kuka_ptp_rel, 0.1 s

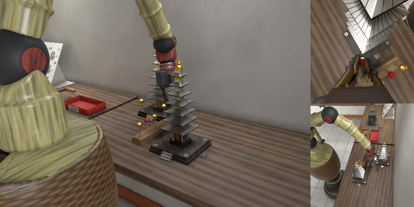R joints -3 23 39 85 -18 43 138, 561 -33 81, -14 -22 -96, -86 52 1, 20. Torso joints 253. Base. Camera -257 -604 514, 73 59 -35, 61 -79 -5

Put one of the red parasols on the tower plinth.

PTP_REL {A1 0.70, A2 -0.82, A3 0.20, A4 0.85, A5 1.41, A6 -1.38, A7 -1.77}
GRIP(0.0)
